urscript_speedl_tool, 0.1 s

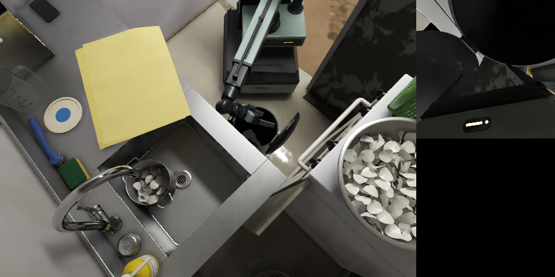R 207 1217 479, 83 56 -5, -34 56 76, 108. Camera 1643, -7 95 30, 100 8 0

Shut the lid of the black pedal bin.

speedl(in_tool([-0.098, -0.084, -0.046, 0.51, -0.35, 0.29]), a=5)
rq_move(4)
